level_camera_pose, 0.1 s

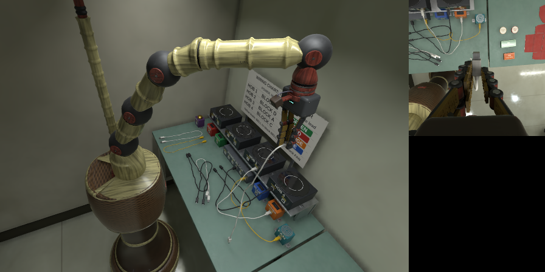R 295 442 507, 9 100 -3, 42 -7 -91, 15. Base. Camera 1164, 4 65 76, 100 -7 0
R574610377509600497542493409015 B500500500

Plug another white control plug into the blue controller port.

R574601377513599496542490410000
